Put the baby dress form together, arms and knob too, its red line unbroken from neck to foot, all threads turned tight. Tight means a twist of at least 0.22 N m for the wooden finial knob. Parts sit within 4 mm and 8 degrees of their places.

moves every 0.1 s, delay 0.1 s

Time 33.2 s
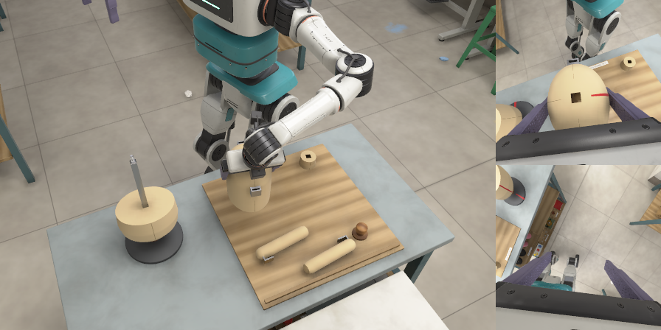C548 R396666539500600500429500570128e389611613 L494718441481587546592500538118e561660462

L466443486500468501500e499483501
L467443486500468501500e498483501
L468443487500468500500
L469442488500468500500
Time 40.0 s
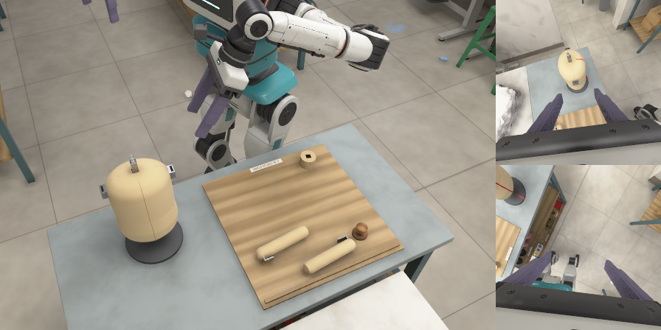C548 R396666539500600500429500570128e389611613 L476676436452587489480501598075e571650468

L545534526501527497500
L544538527501528497500
L542540527500529496500
L541541527500529496500
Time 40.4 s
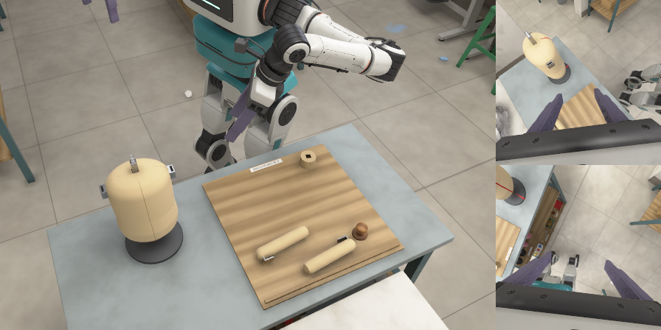C548 R396666539500600500429500570128e389611613 L495692448455589509522501598075e584663476

L540541527500528496500e518523520
L540542527499528497500e516524520
L539542527499528497500e515522521
L539542527499528497500
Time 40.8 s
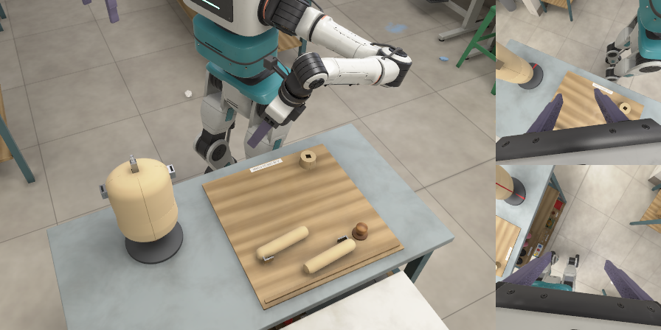C548 R396666539500600500429500570128e389611613 L514713462468591526565501576075e592674486

L539542527498528497500
L539542527498529497500
L538541527498529498500e516498526
L538541527497527498500
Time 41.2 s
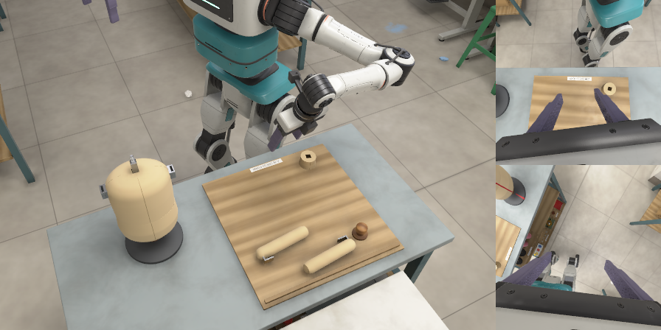C548 R396666539500600500429500570128e389611613 L529729472482593533588501547075e598678498

L538541527497525498500
L534539526498520499500e513494530
L530536524499513499500
L523530519499506499500
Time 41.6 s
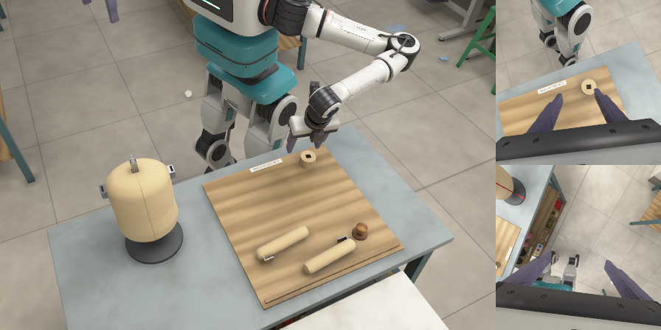C548 R396666539500600500429500570128e389611613 L544746484494594534598500518075e604676511

L514521512500502500500
L506511506
L502504502
hold
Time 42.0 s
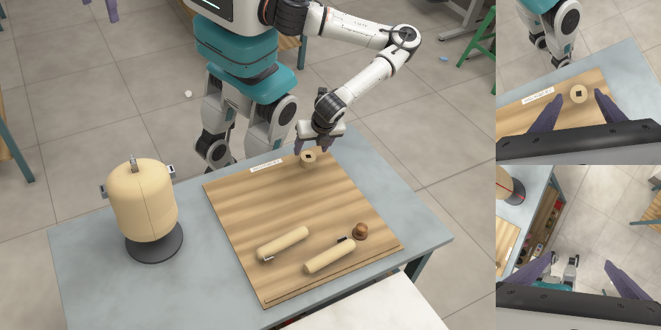C548 R396666539500600500429500570128e389611613 L548753488494594534599500517075e606675516

hold
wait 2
L499499499
hold
hold
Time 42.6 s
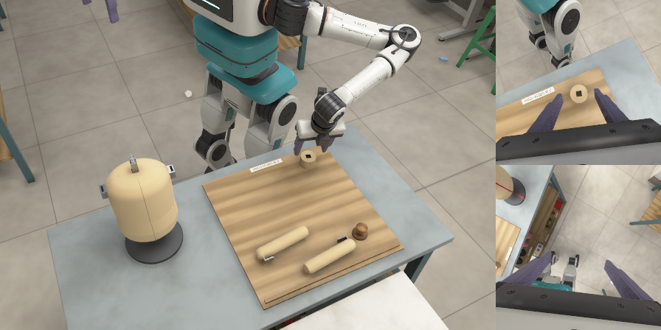C548 R396666539500600500429500570128e389611613 L548752487494594534599500517075e606675516

hold
L500504501
L500509502
L500514502
L500518503e499503498
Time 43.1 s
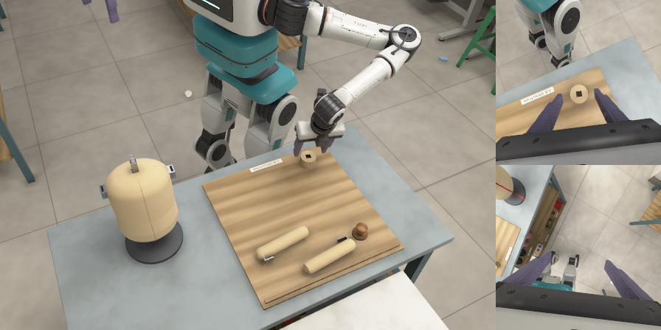C548 R396666539500600500429500570128e389611613 L548756488494594534599500517075e605675515

L500519503e499505499
L499518503499500500500
L500514502
L500509502
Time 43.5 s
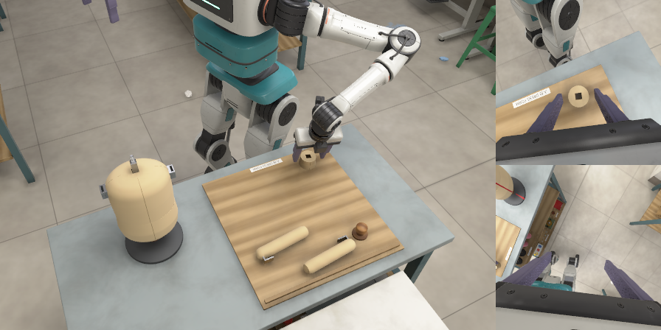C548 R396666539500600500429500570128e389611613 L548763489494594534599500517075e605676514

L500505501
hold
hold
L500499500500500500460
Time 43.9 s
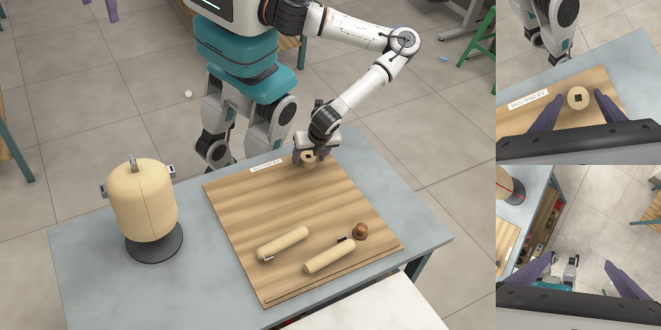C548 R396666539500600500429500570128e389611613 L548765490494594533599500517075e605676514

L500500500500500500460
L500500500500500500460
hold
L500500500500500500460
L500500500500500500490
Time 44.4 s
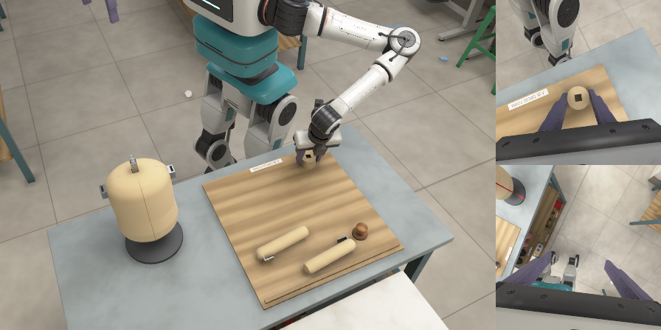C548 R396666539500600500429500570128e389611613 L548765490494594533599500517050e605676514

L500499500500500500490
L500495500500500500490
L500491500
L500484500
L500478500e502501508
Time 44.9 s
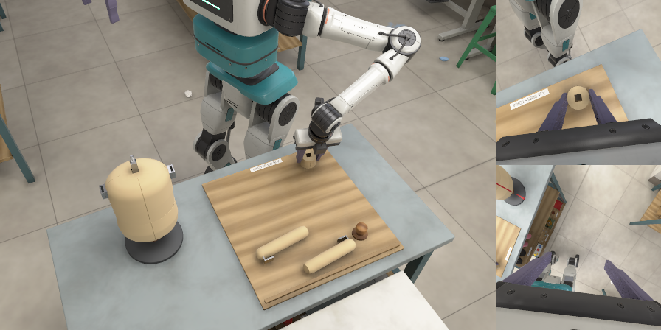C548 R396666539500600500429500570128e389611613 L548761489494594533599500517050e605675515

L500479500
L500484501
L500491500
hold
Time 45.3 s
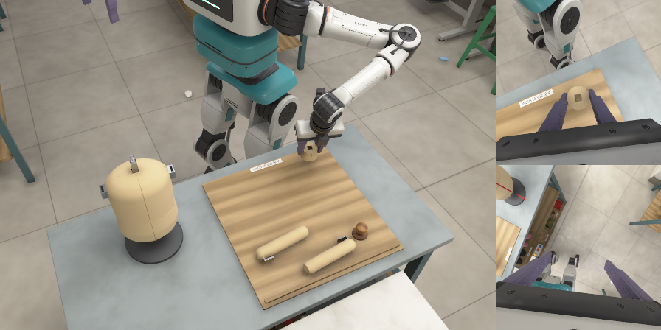C548 R396666539500600500429500570128e389611613 L548754490494594533599500517050e606675517

L500500500
hold
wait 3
L500501500
hold
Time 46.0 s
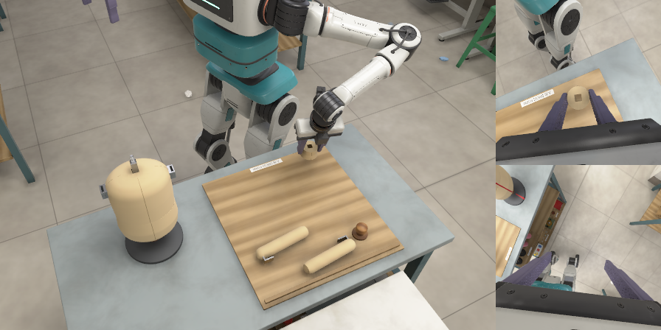C548 R396666539500600500429500570128e389611613 L548754490494594533599500517050e606675517

hold
hold
L498497494
L494494486500499500500
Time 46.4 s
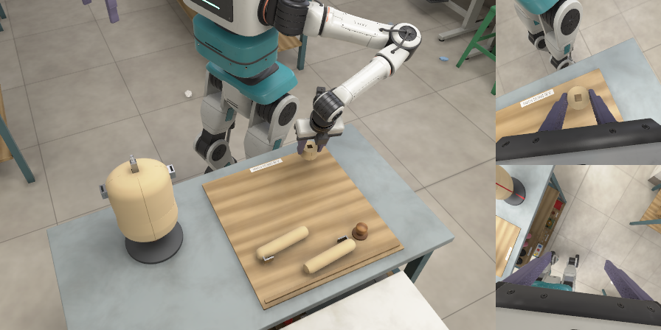C548 R396666540500600500429500570128e389611613 L547753489494594533599500517050e606675516

L484487476500495500500e493503476
L473479469500491500500e489503467
L463472469500484500500e487497464
L456467473500477500500e486496467
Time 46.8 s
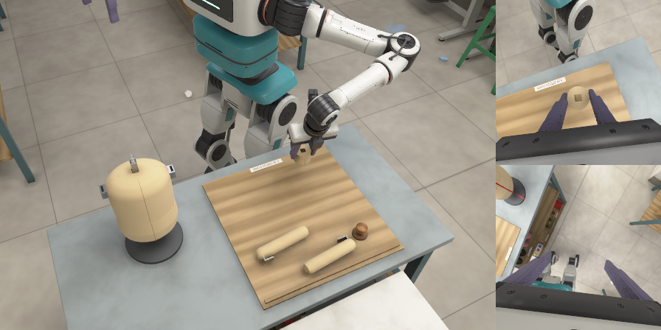C548 R396666539500600500429500570128e389611613 L537745477490594532595499531050e601675502

L452465476500474501500e485496470
L451463479500473501500
L452463481500472501500
L452462482500472501500
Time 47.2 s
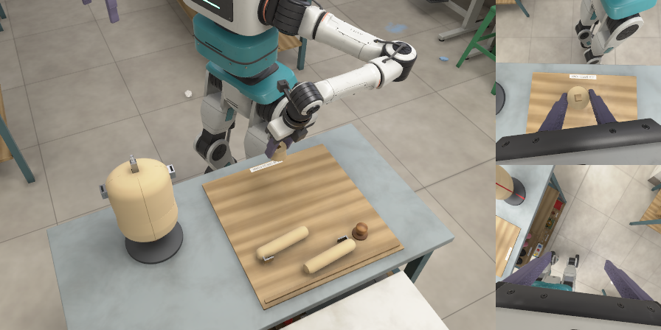C548 R396666539500600500429500570128e389611613 L513726466477594524571500570050e594671489

L452461482500472501500
L452462483500473500500
L453462482500473501500
L453461481500472501500
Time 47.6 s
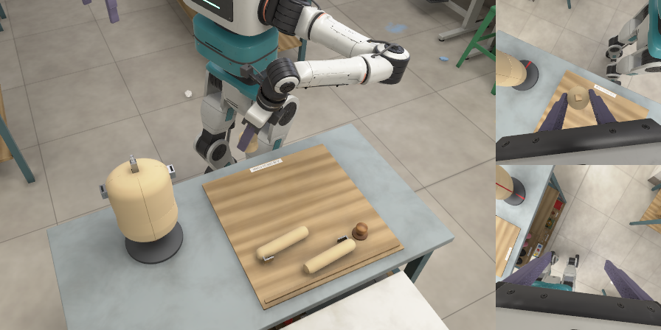C548 R396666539500600500429500570128e389611613 L492709458469594513537500593050e583664476

L454461480500472501500
L455461479500472500500
L456461477499472500500e462471481
L457461476499473501500e459468485
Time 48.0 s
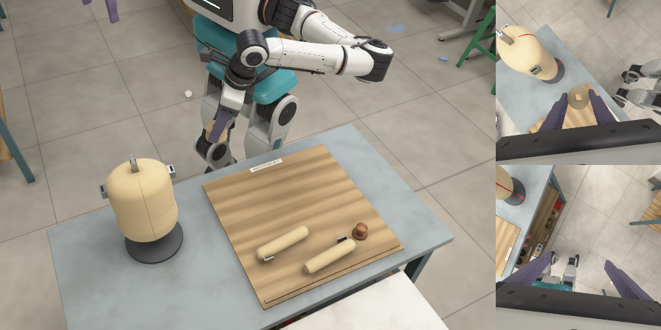C548 R396666539500600500429500570128e389611613 L472692448467594499496500600050e567652466

L458462474499474501500e458469489
L459463474500476501500
L461466476500482501500
L466469479499489501500
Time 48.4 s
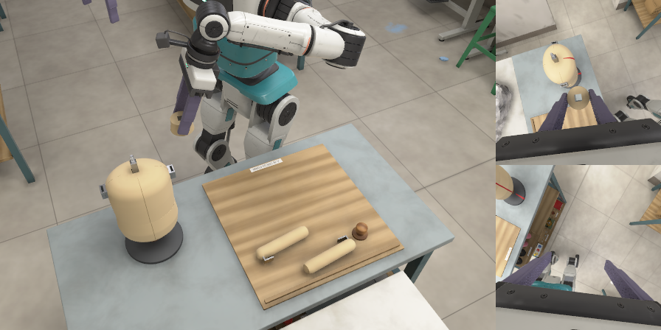C548 R396666539500600500429500570128e389611613 L454676437468594489465499594050e547639462

L475478484499494500500
L485487490
L494495496
L499498499
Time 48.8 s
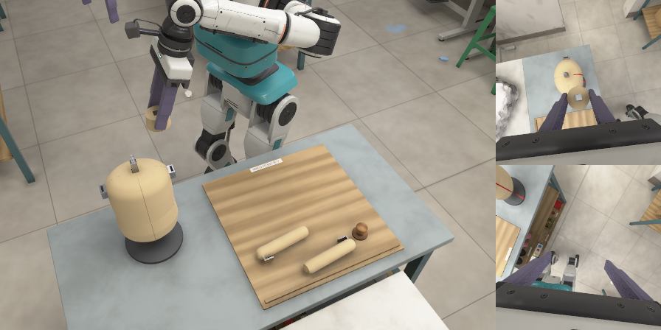C548 R396666539500600500429500570128e389611613 L449671434469594487462500592050e537634462

L500500500
hold
B501500500
B510500500
B525500501
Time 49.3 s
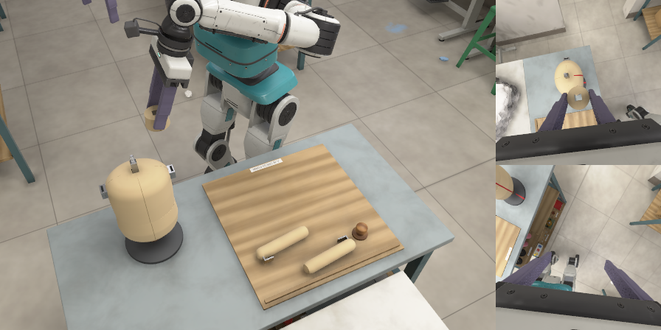C548 R396666539500600500429500570128e388611612 L448670433468594487462500592050e536635461

B538500501
B544500501
B539500501
B525500500
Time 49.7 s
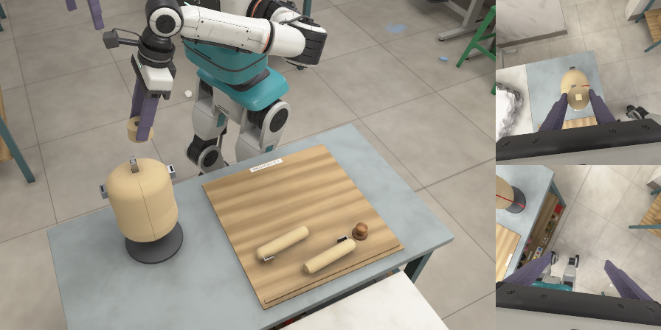C548 R383666525500600500429500570128e376611599 L435671419469594487462500592050e524635449

hold
L503497503499500501500
hold
hold
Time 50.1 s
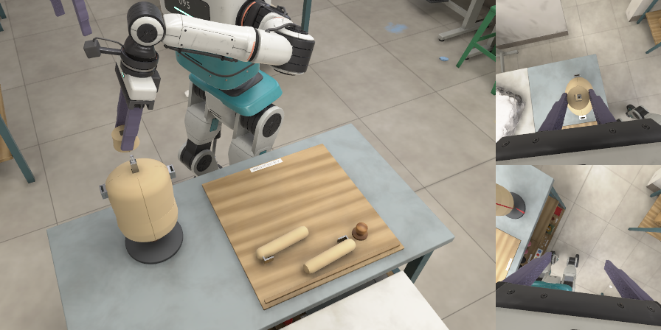C548 R382666525500600500429500570128e374611598 L435671419468594487462500592050e523635447

hold
hold
hold
L500500500
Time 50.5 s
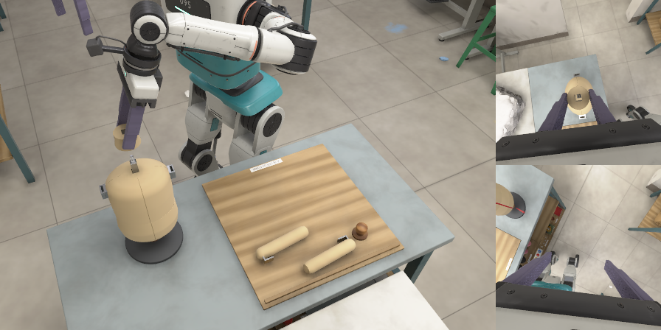C548 R382666525500600500429500570128e374611598 L434671419468594487462500592050e523635447

hold
hold
L500505499
L500510498
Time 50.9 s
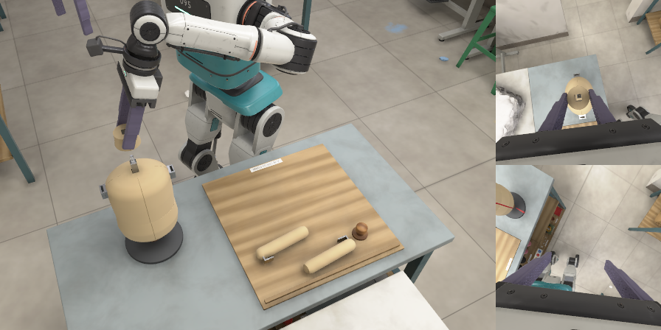C548 R382666524500600500429500570128e374611598 L434671419468594487462500592050e523635447

L500513498
L500512499
L500507499
L500502500
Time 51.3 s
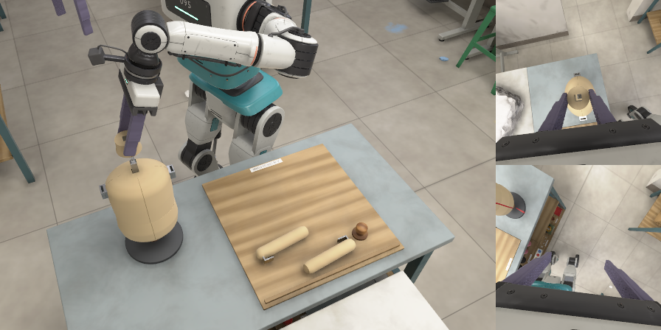C548 R382666524500600500429500570128e374611598 L434676418468594487462500592050e524637446

L500500500
hold
L500500500
L500504500501500499500
L500508500
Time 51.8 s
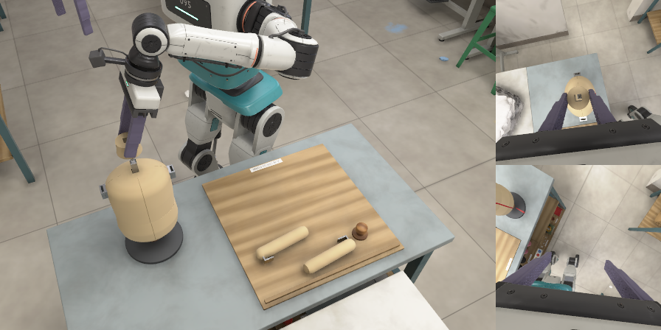C548 R382666524500600500429500570128e374611598 L434678418469594487462500592050e524637446

L500512500
L500514500
L500514501
L500514501
